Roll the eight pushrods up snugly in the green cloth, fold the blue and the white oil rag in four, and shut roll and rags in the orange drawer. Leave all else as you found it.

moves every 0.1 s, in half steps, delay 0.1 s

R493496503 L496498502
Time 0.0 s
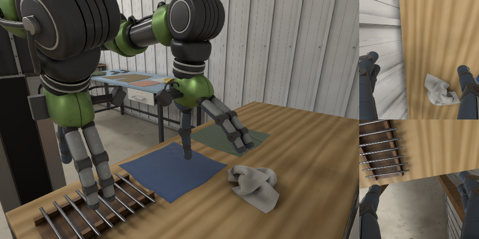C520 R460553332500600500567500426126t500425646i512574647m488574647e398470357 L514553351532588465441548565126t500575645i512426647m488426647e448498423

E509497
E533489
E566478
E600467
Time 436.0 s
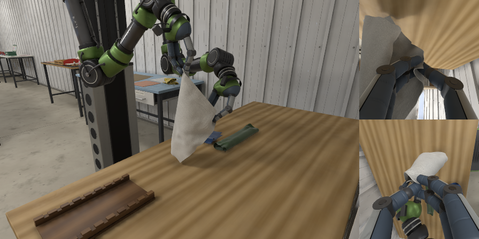C520 R502525428517597483432524569000t500495644i512505647m488497644e421533472 L527563427458575448578500438000t500504646i512497646m488494648e490532540

R486506459502524501500 L522470521508496493500
R486508459502526501500 L517466520509496492500
R486508459502526501500 L514464518509496492500
R487512460502526501500 L509460514510496490500
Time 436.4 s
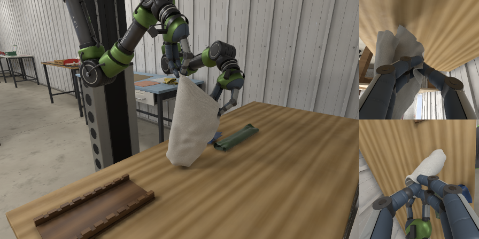C520 R500526421513598482441522578000t500495644i512505647m488497644e422533470 L531559431462578450580500439000t500504646i512497646m488494648e491532540

R490514460503528502500 L503458512508496489500
R492514461503528502500 L497454510510496487500
R492514461503528502500 L496452509510496487500
R492514461503528502500 L494452508510496487500
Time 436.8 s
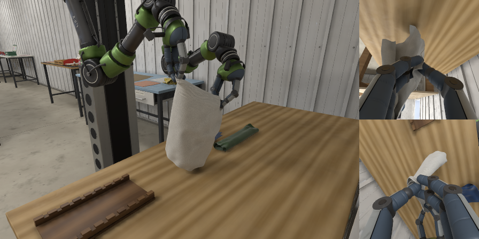C520 R498529415509598482454520586000t500495644i512505647m488497644e424532468 L533553433468583453581498441000t500504646i512497646m488494648e491532539

R493516462504528501500 L494452508512496487500
R493516462504528501500 L493452510512496487500
R493516462504528501500 L494452508511496486500
R493516462503528502500 L494454508510496487500
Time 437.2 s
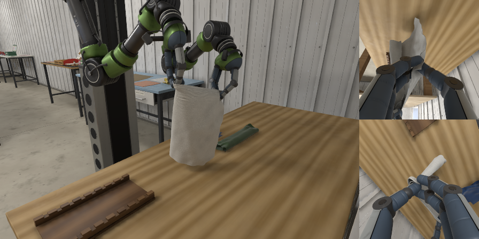C520 R497531408506598484467517593000t500495644i512505647m488497644e427531466 L532545434476587458582496443000t500504645i512497646m488494648e491531536

R494514465503526502500 L494458508508496489500
R493512470503524502500 L496464509508496489500
R494510475502520501500 L497470508507496490500
R494506481502514501500 L498476506
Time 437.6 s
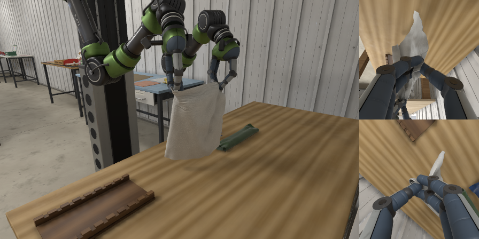C520 R497534403503599485481515597000t500496644i512505647m488497644e430530463 L531538435483591462583493445000t500504645i512497646m488494648e492531534

R495504486500510500500 L501482506504498495500
hold
L502494507
hold
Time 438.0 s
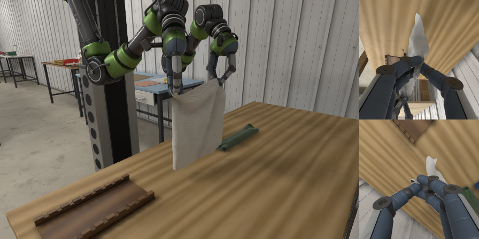C520 R497535400502599486488514598000t500496643i512505647m488498645e431529462 L531535435486592464583491446000t500504645i512497646m488494648e492530532

hold
hold
hold
hold
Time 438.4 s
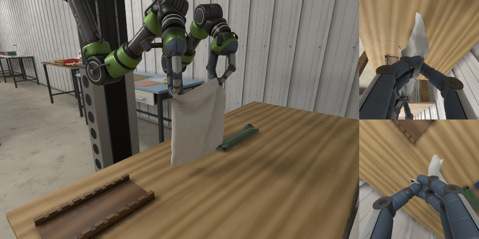C520 R497535400502599486488514598000t500496643i512505647m488498645e431529462 L531535435486592464583491446000t500504645i512497646m488494648e492530532

hold
hold
hold
hold
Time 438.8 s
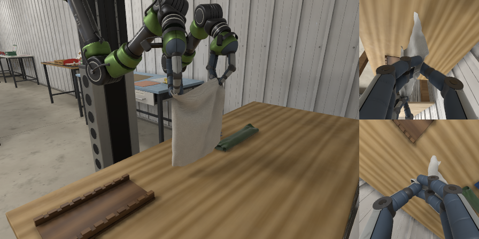C520 R497535400502599486488514598000t500496643i512505647m488498645e431529462 L531535435486592464583491446000t500504645i512497646m488494648e492530532

hold
hold
hold
hold
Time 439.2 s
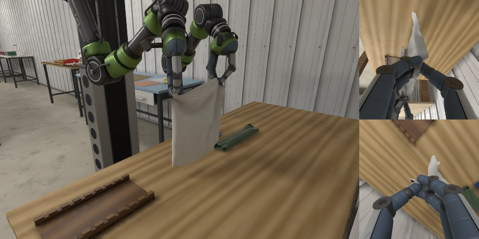C520 R497535400502599486488514598000t500496643i512505647m488498645e431529462 L531535435486592464583491446000t500504645i512497646m488494648e492530532

hold
hold
hold
hold
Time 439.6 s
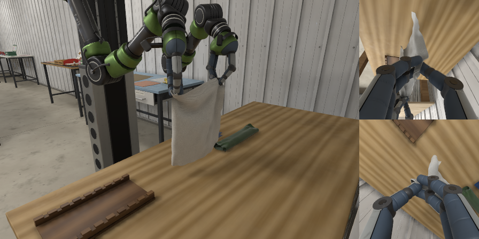C520 R497535400502599486488514598000t500496643i512505647m488498645e431529462 L531535435486592464583491446000t500504645i512497646m488494648e492530532

hold
hold
hold
hold
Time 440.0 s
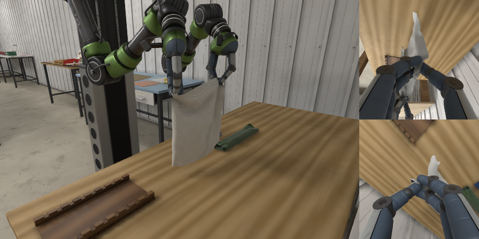C520 R497535400502599486488514598000t500496643i512505647m488498645e431529462 L531535435486592464583491446000t500504645i512497646m488494648e492530532

hold
hold
hold
R494500501500500500500 L501498506
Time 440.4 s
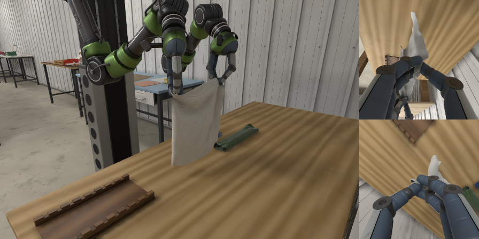C520 R497535400502599486488514598000t500496643i512505647m488498645e431529462 L531535435486592464583491446000t500504645i512497646m488494648e492530532

R494502501501498498500 L501496506501500498500
R496504502501494496500 L499490504502500497500
R496504505503490492500 L498486503504500495500
R500508507504486488500 L494480501505498494500
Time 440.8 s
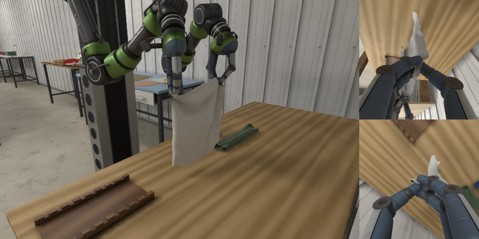C520 R497535400503599487487513598000t500496643i512505647m488498645e430529462 L531535435487593464583491445000t500504645i512497646m488494648e492530531

R501510508506484485500 L493476502506498492500
R503512512507482480500 L490472500506498492500
R505514514508480479500 L488470499507500490500
R505516516510480477500 L487470498509500492500
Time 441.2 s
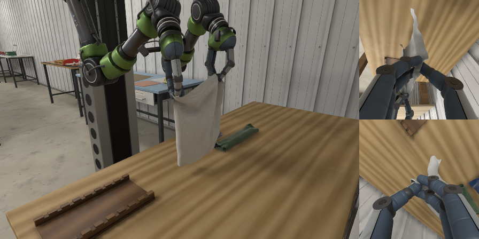C520 R497537401511599491480511597000t500496643i512505647m488498645e426531463 L530531435491594467583489446000t500504645i512497646m488494648e492529529

R507518518511480478500 L488470496509500492500
R510520520512480477500 L486470495508498489500
R512522521515480476500 L486470495508500489500
R513524522515480476500 L485468496510500487500
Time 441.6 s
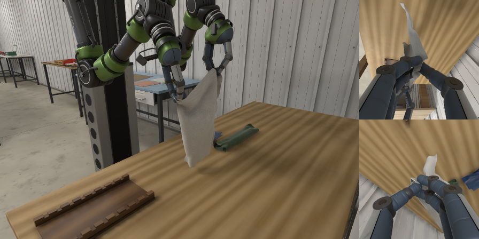C520 R499540404522597497472509595000t500496643i512505647m488498645e421532465 L528527435495596471583488446000t500504645i512497646m488494648e491528525

R512526524518480476500 L485468496510500487500
R512528524518480476500 L484468495511500486500
R512528524518480476500 L485468494512498487500
R515528524518480476500 L485468494512498487500
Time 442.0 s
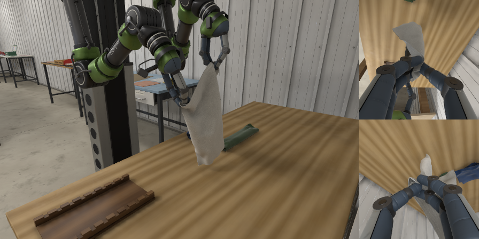C520 R501544407534593509462505592000t500496643i512505648m488498645e416533467 L526523434502597476582485445000t500504645i512497646m488494648e490526520

R515528524518482476500 L485468494511498488500
R515528524517482478500 L484468495510500487500
R513526522517482478500 L485470496508500489500
R512524521514484481500 L487472498508500489500
